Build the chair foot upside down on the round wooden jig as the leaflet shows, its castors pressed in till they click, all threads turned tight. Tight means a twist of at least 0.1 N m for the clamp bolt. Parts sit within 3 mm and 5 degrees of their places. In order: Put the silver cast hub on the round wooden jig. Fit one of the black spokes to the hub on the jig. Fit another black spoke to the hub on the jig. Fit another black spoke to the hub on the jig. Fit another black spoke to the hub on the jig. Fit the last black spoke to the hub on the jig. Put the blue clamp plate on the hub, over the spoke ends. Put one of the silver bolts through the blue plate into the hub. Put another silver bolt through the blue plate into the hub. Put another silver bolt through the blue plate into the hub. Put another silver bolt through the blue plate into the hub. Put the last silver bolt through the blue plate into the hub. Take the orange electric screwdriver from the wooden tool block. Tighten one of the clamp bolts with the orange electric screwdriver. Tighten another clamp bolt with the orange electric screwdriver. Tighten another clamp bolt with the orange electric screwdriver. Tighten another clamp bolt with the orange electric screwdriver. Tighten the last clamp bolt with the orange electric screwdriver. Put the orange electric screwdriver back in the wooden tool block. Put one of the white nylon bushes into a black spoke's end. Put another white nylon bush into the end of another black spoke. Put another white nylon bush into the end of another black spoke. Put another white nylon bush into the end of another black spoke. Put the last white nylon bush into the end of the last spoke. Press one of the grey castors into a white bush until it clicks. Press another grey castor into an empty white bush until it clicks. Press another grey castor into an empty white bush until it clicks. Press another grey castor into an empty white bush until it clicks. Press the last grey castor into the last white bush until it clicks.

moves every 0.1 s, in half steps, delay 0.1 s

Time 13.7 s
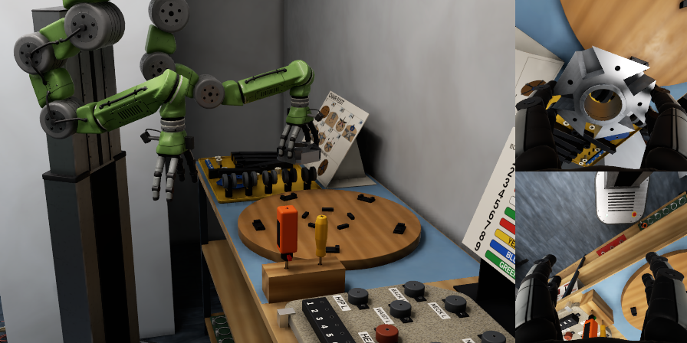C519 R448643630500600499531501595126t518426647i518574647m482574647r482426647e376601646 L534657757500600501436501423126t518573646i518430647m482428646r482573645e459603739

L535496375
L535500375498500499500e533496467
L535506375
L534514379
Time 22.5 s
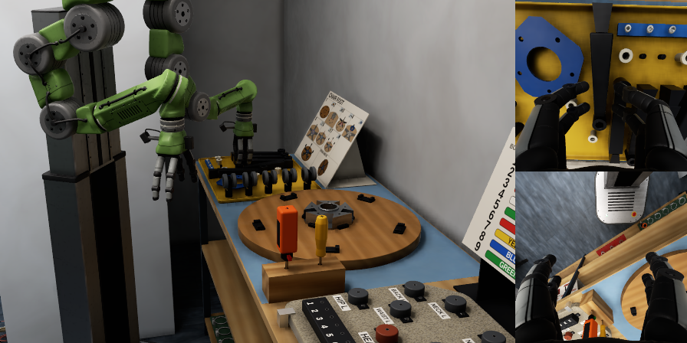C519 R448643630500600499531501595126t518426647i518574647m482574647r482426647e376602646 L481685818495600498476500597035t518526646i518475647m482475647r482525647e444618754

hold
hold
hold
Le501510502
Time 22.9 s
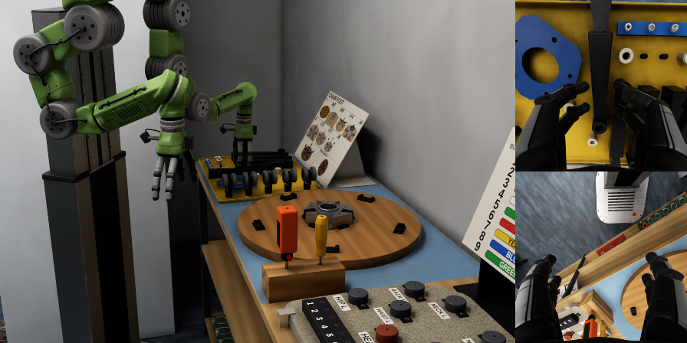C519 R448643630500600499531501595126t518426647i518574647m482574647r482426647e376602646 L481685818495600499476500597035t518526646i518475647m482475647r482525647e444619754

hold
hold
L497510489499504502500
L494522482498508501500
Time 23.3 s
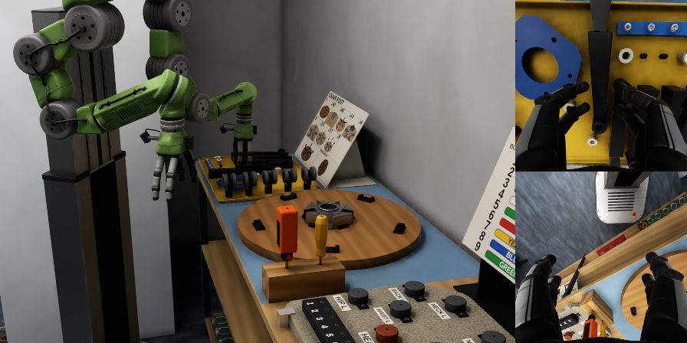C519 R448643630500600499531501595126t518426647i518574647m482574647r482426647e376602646 L481686818494600499476500597035t518526646i518475647m482475647r482525647e444619754

L495526486
L497522495
hold
L499504498
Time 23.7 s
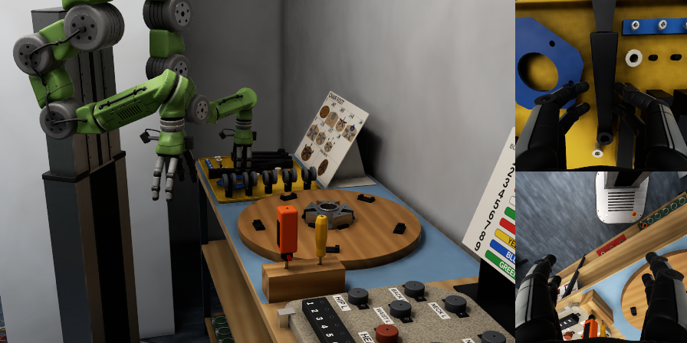C519 R448643630500600500531501595126t518426647i518574647m482574647r482426647e376602646 L481691816494600498480501598035t518526646i518475647m482475647r482525647e444620753

L501502490
L503500482
L504502478t500499500
L505502481r500499499
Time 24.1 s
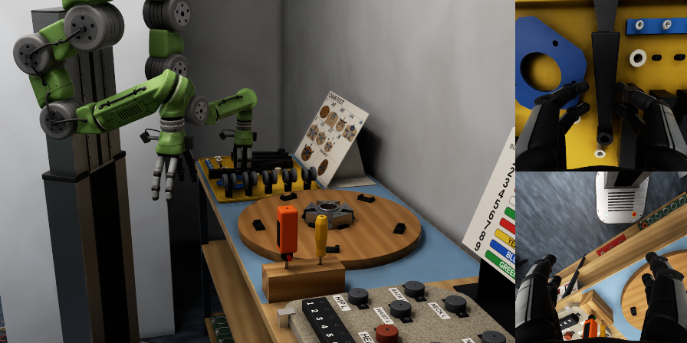C519 R448643630500600499531501595126t518426647i518574647m482574647r482426647e376602646 L481691814494600498480500598036t518527647i518475647m482475647r482527647e443620751

L504500486t500498500
hold
L497498503500496500500t500497500r500499500
L496496509500492500500
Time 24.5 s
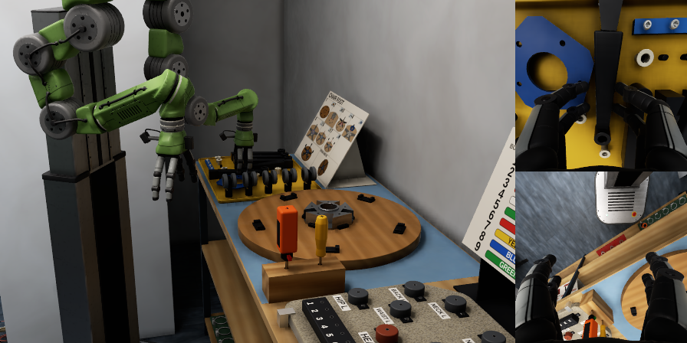C519 R448643630500600499531501595126t518426647i518574647m482574647r482426647e376602646 L482691812494600498479500598036t518527647i518475647m482475647r482526646e443621750

L498494508
L499496502
Lt500501500
hold
hold
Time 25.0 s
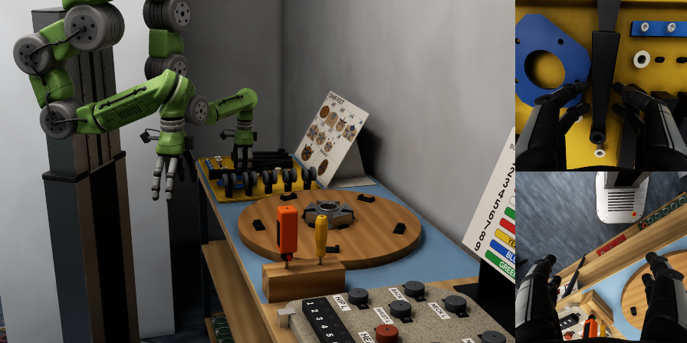C519 R448643630500600499531501595126t518426647i518574647m482574647r482426647e376602646 L481690814494600498476500597035t518525647i518475647m482475647r482525646e443620751

hold
hold
L501500498
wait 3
L498506501501502498500
L497514505501506498500
L497512503
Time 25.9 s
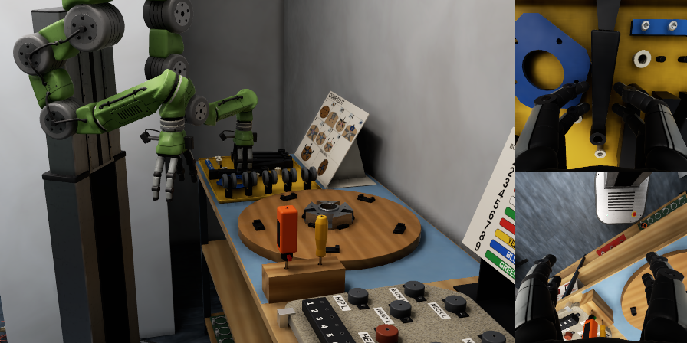C519 R448643630500600500531501595126t518426647i518574647m482574647r482426647e376602646 L481691814494600498477501597035t518525647i518475647m482475647r482525646e443620751

hold
hold
L500500500t500497500i500503500m500503500r500498500
Lt500494500i500505500m500505500r500496500
Li500501500m500505500r500496500
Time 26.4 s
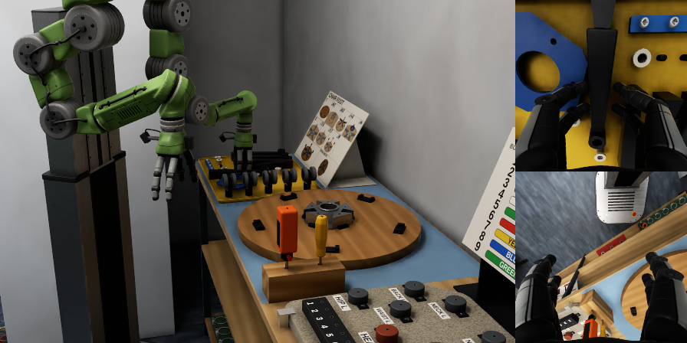C519 R448643630500600500531501595126t518426647i518574647m482574647r482426647e376602646 L481693814494600498479501598032t518524647i518475647m482476647r482524646e443621751

L498500499t500494500i500499500m500500499r500496501
Lt500499500r500496501
Lm500499500r500495500
Lt500488495i500518494m500519494r500485494
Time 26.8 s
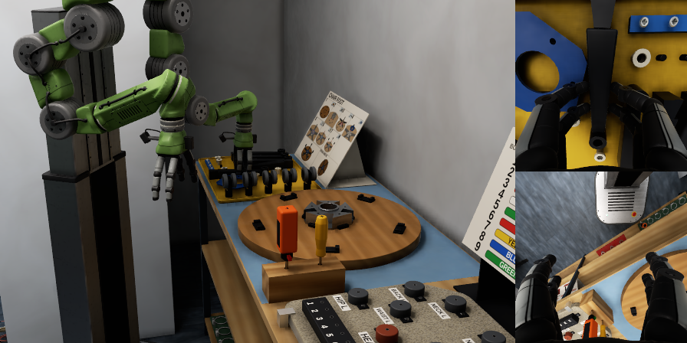C519 R448643630500600499531501595126t518426647i518574647m482574647r482426647e376602646 L481693815494600498479500598029t518520647i518475647m482476646r482519647e443621751

Lt500476489i500534485m500535485r500471484
Lt500469484i500543477m500543476r500461476
Li500541478m500541477r500463477
Li500540479m500540478r500463478
Lt500471485i500539479m500539479r500464479
L501494498t500472485i500538480m500538479r500465479
L501478498
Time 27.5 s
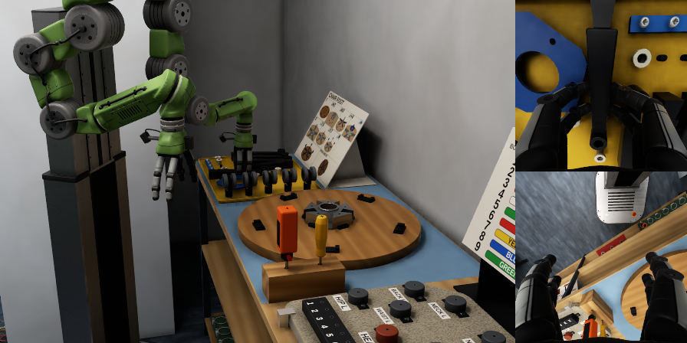C519 R448643630500600499531501595126t518426647i518574647m482574647r482426647e376602646 L481693815494600498479501598024t518518646i518478646m482479646r482517646e443621751

L499460498
L498438499
L501424498t500471485i500540479m500540478r500464479
L508426494500496500500
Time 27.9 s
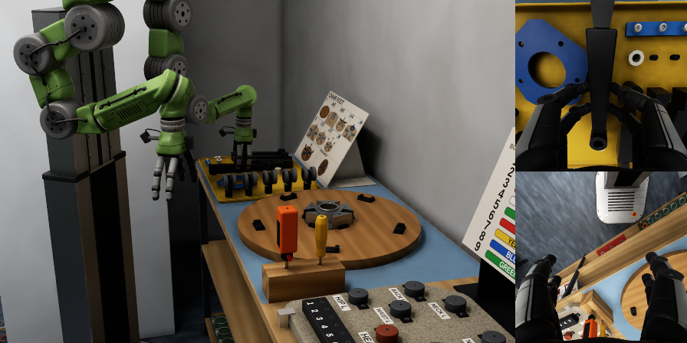C519 R448643630500600499531501595126t518426647i518574647m482574647r482426647e376602646 L481685814494600499479500598024t518518646i518478646m482479646r482517645e443620750

L516440486500490500500
L534452472498476499500
L553462456498462501500
L571470436498450501500
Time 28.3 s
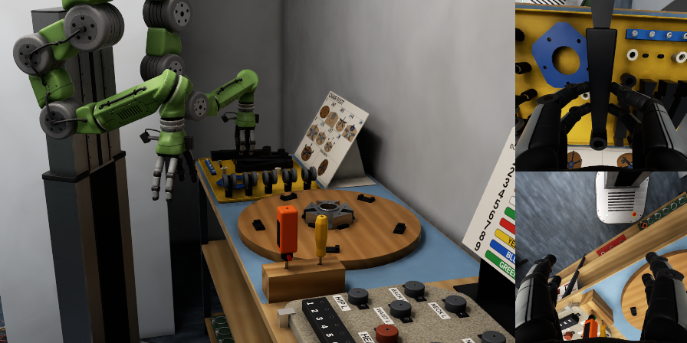C519 R448643630500600499531501595126t518426647i518574647m482574647r482426647e376602646 L485672811495600499470500595024t518518646i518478646m482479646r482517646e444616750

L582474422500442500500
L586478409500436500500
L584484402498432499500
L579488397498432499500
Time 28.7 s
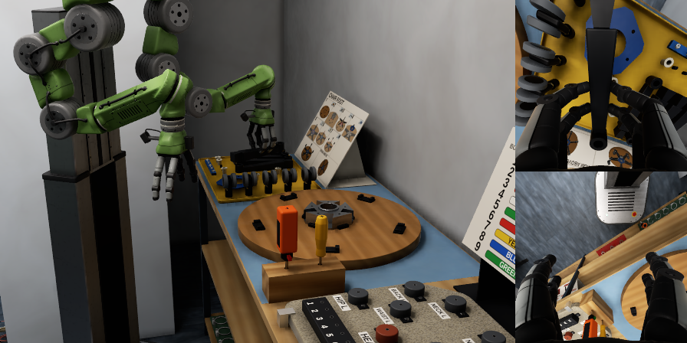C519 R448643630500600499531501595126t518426647i518574647m482574647r482426647e376602646 L504666793496600497430499571024t518518646i518478646m482479646r482517646e447611746

L573490393498432499500
L567494387498430499500
L561496384499430498500
L552500379499430498500
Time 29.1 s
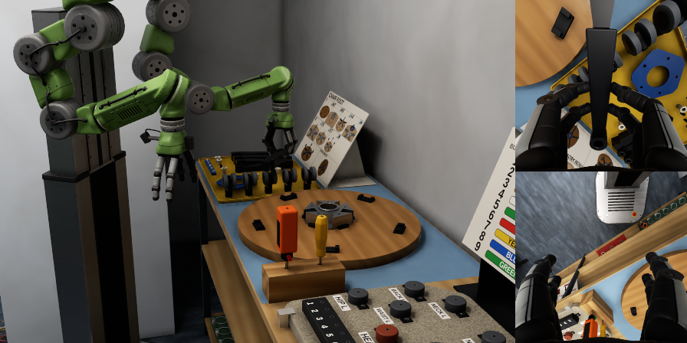C519 R448643630500600499531501595126t518426647i518574647m482574647r482426647e376602646 L517665773497600496406499534024t518518646i518478646m482479646r482517646e450608742

L544502377498428499500
L536508379498430499500t500472486i500539479m500539478r500465480
L526514385499434498500
L516518401497442497500
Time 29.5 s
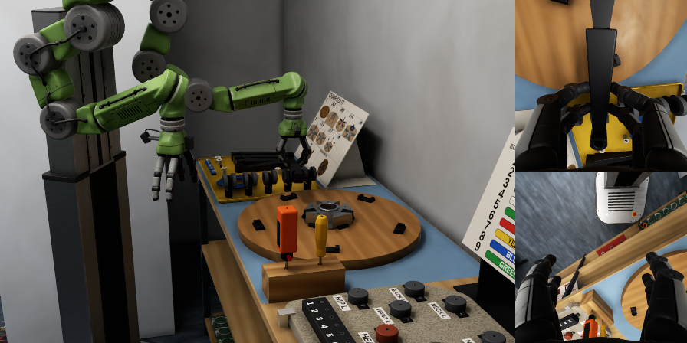C519 R448643630500600499531501595126t518426647i518574647m482574647r482426647e376602646 L527666747500600496402499482024t518518646i518478646m482479646r482517646e451606737

L509524420496452499500
L503530449498468499500
L501532471499484498500
L499520489499494498500
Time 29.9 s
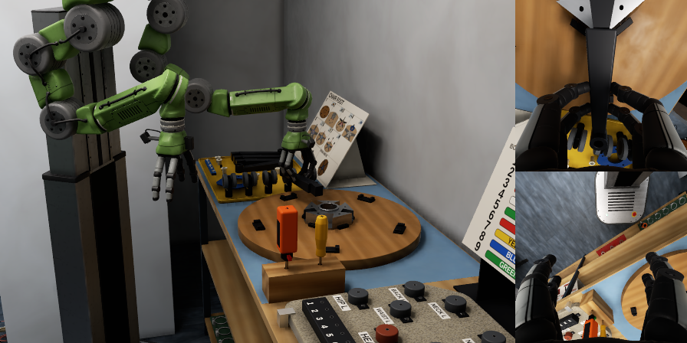C519 R448643630500600500531501595126t518426647i518574647m482574647r482426647e376602646 L529671730502600496414500449024t518518646i518478646m482479646r482517646e451606734

L499506498
hold
hold
hold
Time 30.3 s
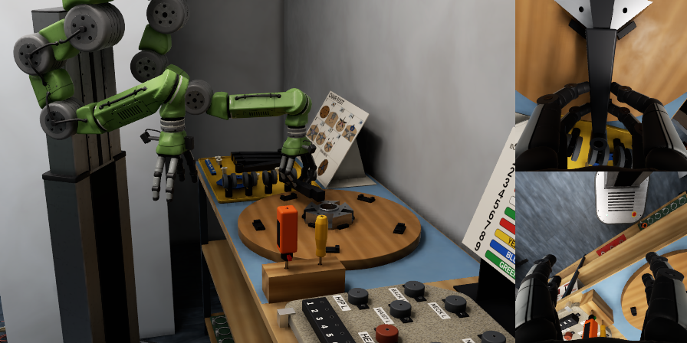C519 R448643630500600500531500595126t518426647i518574647m482574647r482426647e376602646 L530674728503600496415500447024t518518646i518478646m482479646r482517646e451607734

hold
L496498499
L494500500499498498500
L494504500499498496500
L496506501
L496508499
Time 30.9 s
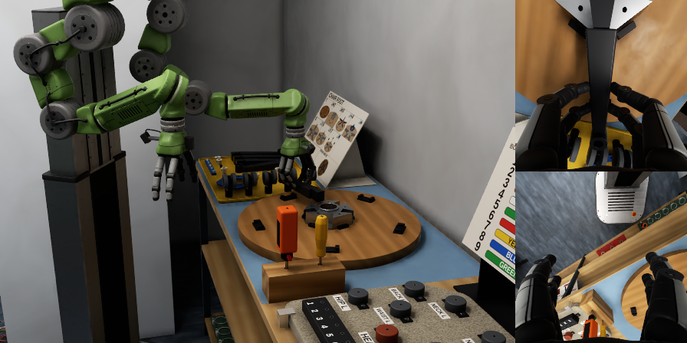C519 R448643630500600500531500595126t518426647i518574647m482574647r482426647e376602646 L529675728504600495416501446024t518518646i518478646m482479646r482517646e449607734

L498508499
L498508499
L498508499
L498508499
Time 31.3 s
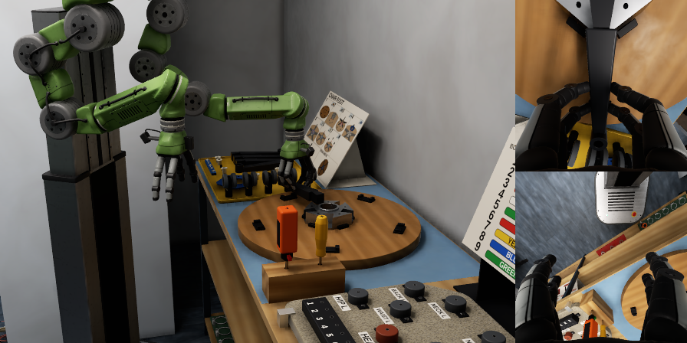C519 R448643630500600500531500595126t518426647i518574647m482574647r482426647e376602646 L529677728504600495416501446024t518518646i518478646m482479646r482517646e449608734

L500508500
L498506499
L498506499
L498508499
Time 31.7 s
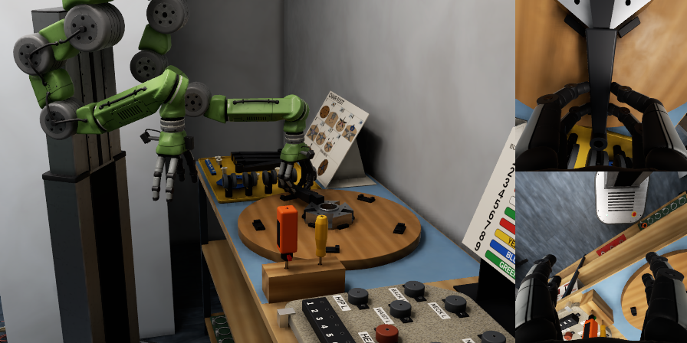C519 R448643630500600500531500595126t518426647i518574647m482574647r482426647e376602646 L529679728504600495416501446024t518518646i518478646m482479646r482517646e450609734

L498508499
L498508501
L498508501
L498508499
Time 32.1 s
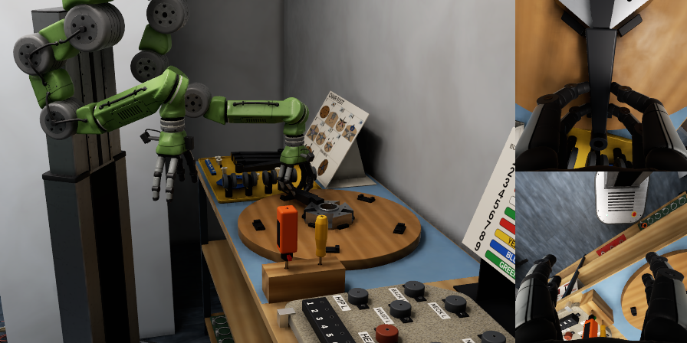C519 R448643630500600500531500595126t518426647i518574647m482574647r482426647e376602646 L529682728504600495416501446024t518518646i518478646m482479646r482517646e450609734

L498508499
L498508499
L498508501
L498506499
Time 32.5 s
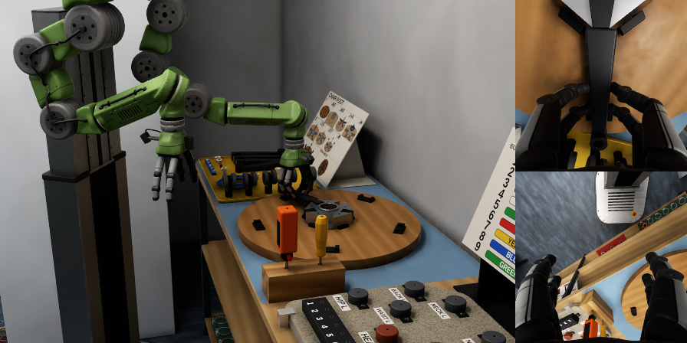C519 R448643630500600500531500595126t518426647i518574647m482574647r482426647e376602646 L529684728504600495416501446024t518518646i518478646m482479646r482517646e450610734

Lm500540477r500465481
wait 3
Lt500478490i500531486m500531485r500473487
Lt500492498i500511497m500512497r500490497
L499496502t500501500i500500501m500500501r500501500
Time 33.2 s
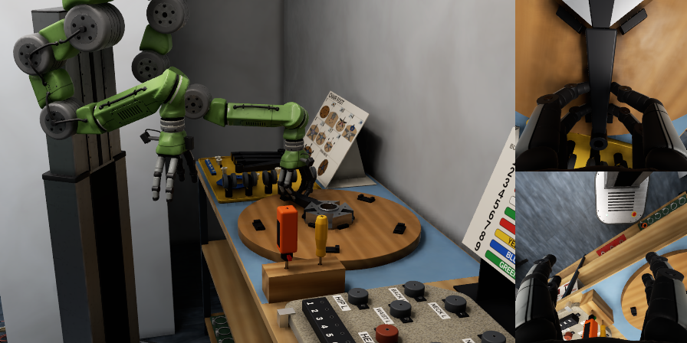C519 R448643630500600500531500595126t518426647i518574647m482574647r482426647e376602646 L529685728505600495416501446024t519518646i518478646m482479646r482517646e450610734

L498494501t500501500i500499500m500499500
L498488499t500501499i500499499m500499499r500501499
L498478499t500501499i500498499m500498499r500501499
L500470500t500503500i500497500m500497500r500502500
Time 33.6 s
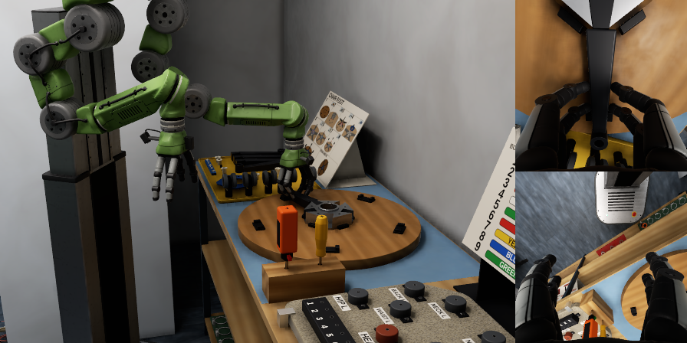C519 R448643630500600500531501595126t518426647i518574647m482574647r482426647e376602646 L529683728505600495416501446030t519521646i518475646m482477646r482520646e450610734

L498472499t500504500i500498500m500498500r500504500
L498482499i500500501r500505500
Lt500502500i500501500r500504500
Lr500502501
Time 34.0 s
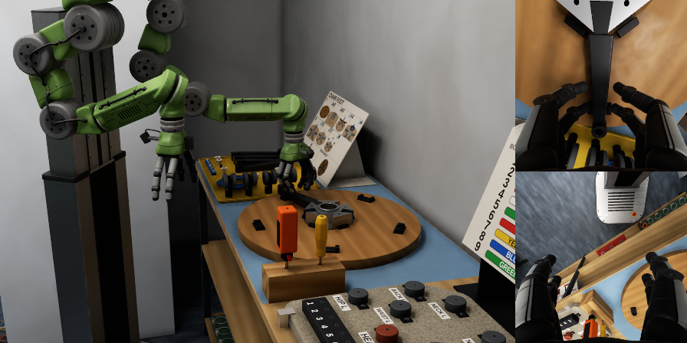C519 R448643630500600500531500595126t518426647i518574647m482574647r482426647e376602646 L529679728505600495416501446035t519525646i518474647m482475646r482524646e449608734

Lr500501501
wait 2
L499482510500506500500
L498464524500512500500
L498458547501524498500
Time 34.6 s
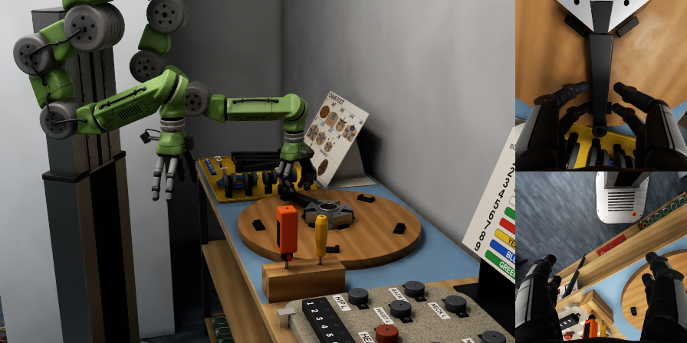C519 R448643630500600500531500595126t518426647i518574647m482574647r482426647e376602646 L529677729504600495415501448035t519525646i518475646m482475646r482525647e449608734

L496462569501538498500
L495468592502550499500
L494472608503556497500
L490480617503560497500
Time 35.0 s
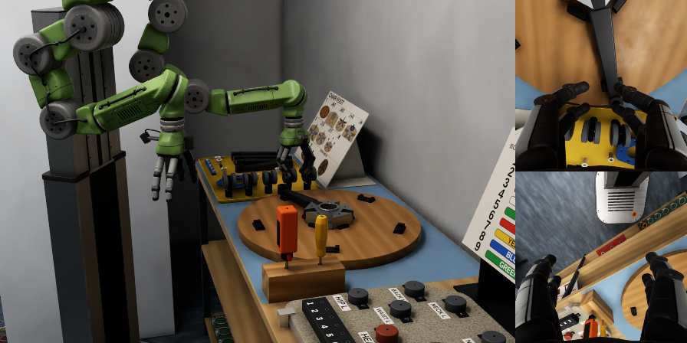C519 R448643630500600500531500595126t518426647i518574647m482574647r482426647e376602646 L529669743505600494404503472035t519525646i518475646m482475646r482525647e449606737

L485486622505562497500
L478494622507562498500
L474498621507562498500
L473502621507560498500
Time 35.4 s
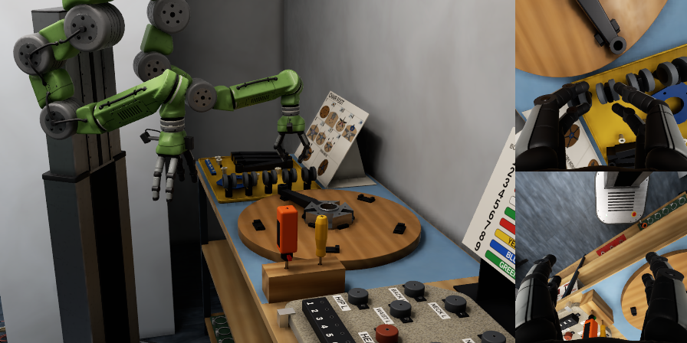C519 R448643630500600500531500595126t518426647i518574647m482574647r482426647e376602646 L526666769505600494402506517035t519525646i518475646m482475646r482525647e452607743

L469504620507560498500
L465508619509560498500
L463512618509558498500
L460518614509556498500
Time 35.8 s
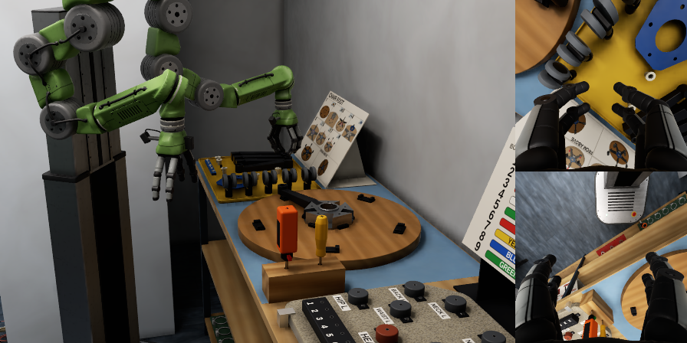C519 R448643630500600500531500595126t518426647i518574647m482574647r482426647e376602646 L520667795505600496419506559035t519525646i518475646m482475646r482525647e456608752

L457522611509556498500
L456528606509556498500
L456534598509552498500
L460540583509542498500
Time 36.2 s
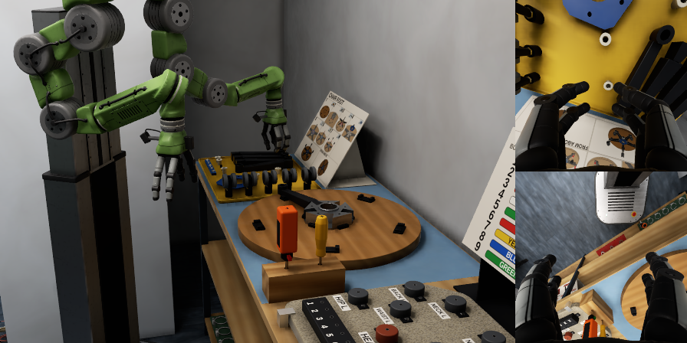C519 R448643630500600500531500595126t518426647i518574647m482574647r482426647e376602646 L511673822505600498455504589035t519525646i518475646m482475646r482525647e458608766

L467544562509532498500
L480544536506520500500
L490538516504510499500
L497522503
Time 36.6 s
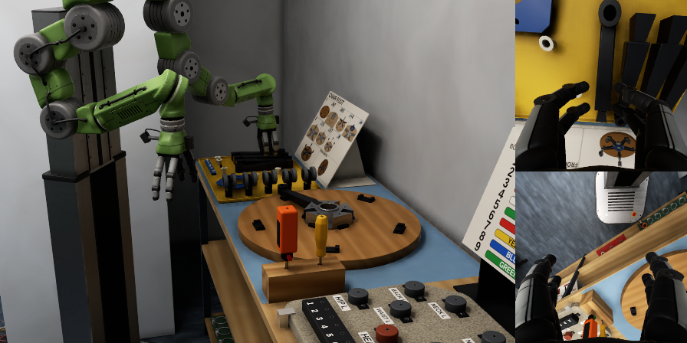C519 R448643630500600500531500595126t518426647i518574647m482574647r482426647e376602646 L505683834506600500474501597035t519525646i518475646m482475646r482525647e458609772

hold
L501500498502500501500
hold
L499502498
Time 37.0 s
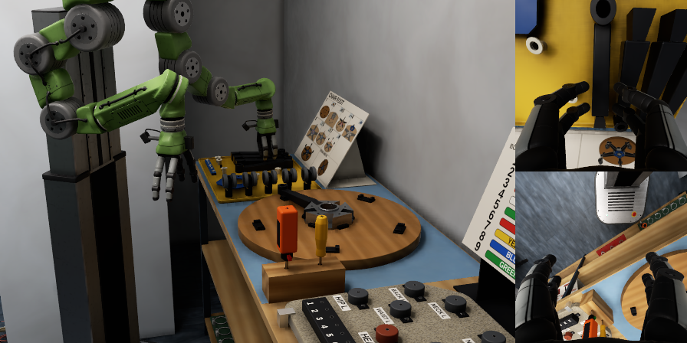C519 R448643630500600500531501595126t518426647i518574647m482574647r482426647e376602646 L505685835506600501475500597035t519525646i518475646m482475646r482525647e458609771

L497514495500496500500
L498528493500492500500
L499530496
L499524498
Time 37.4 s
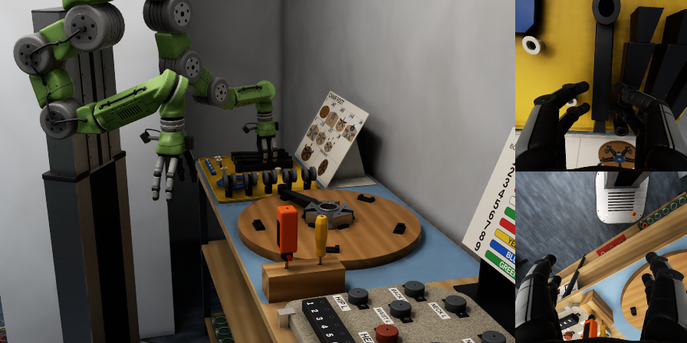C519 R448643630500600499531501595126t518426647i518574647m482574647r482426647e376602646 L505688834506600501472500596035t519525646i518475646m482475646r482525647e458610771

L498512499
L497504497
L500498492
L504498486
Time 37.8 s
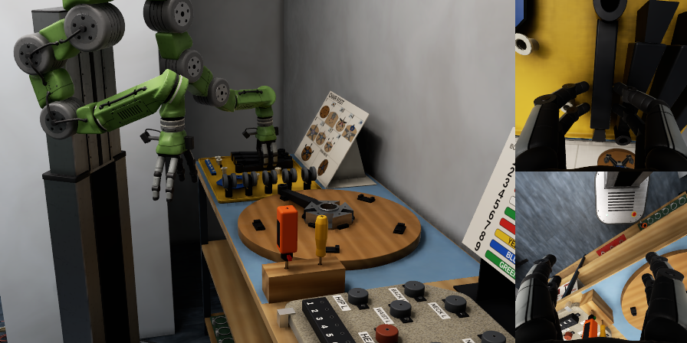C519 R448643630500600499531501595126t518426647i518574647m482574647r482426647e376602646 L505692834506600501472500596035t519525646i518475646m482475646r482525647e459610772

L504498485
L502498486
L501498490t500499500
hold
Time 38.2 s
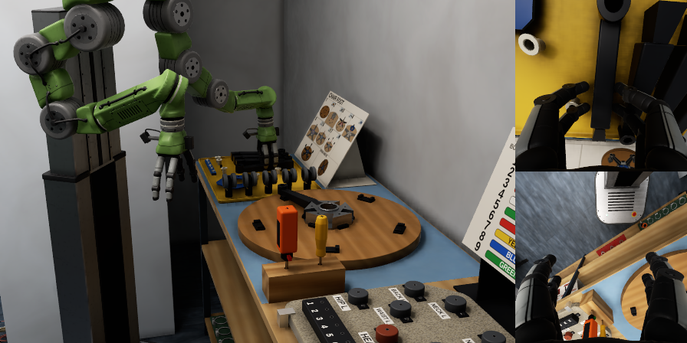C519 R448643630500600499531501595126t518426647i518574647m482574647r482426647e376602646 L506692832506600502472500596036t519526646i518475646m482475646r482526647e458611770

L498496501500504500500
L497494503500508500500
L497494503500506500500
hold
